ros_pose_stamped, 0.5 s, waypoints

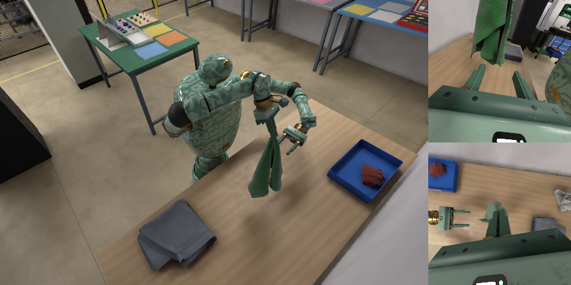R 493 -50 1299, 48 -1 -88, 27 -95 16, 2. L 459 106 1052, 2 -97 -22, -100 -2 0, 60. Base. Camera 838 -603 1975, -53 40 -75, 66 75 -6
right_pose: {position: {x: 0.4933, y: -0.0504, z: 1.2988}, orientation: {x: 0.957, y: 0.154, z: 0.243, w: 0.045}}
right_gripper: {position: 0.0023}
left_pose: {position: {x: 0.4594, y: 0.1062, z: 1.0518}, orientation: {x: 0.558, y: -0.548, z: 0.444, w: 0.437}}
left_gripper: {position: 0.0598}
base: {forward: 0.0000, left: 0.0000, turn_left: 0.000}

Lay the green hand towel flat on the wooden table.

right_pose: {position: {x: 0.4933, y: -0.0505, z: 1.2990}, orientation: {x: 0.957, y: 0.153, z: 0.243, w: 0.045}}
right_gripper: {position: 0.0009}
left_pose: {position: {x: 0.4590, y: 0.0360, z: 1.0342}, orientation: {x: 0.557, y: -0.549, z: 0.446, w: 0.435}}
left_gripper: {position: 0.0561}
base: {forward: -0.0001, left: 0.0000, turn_left: 0.000}
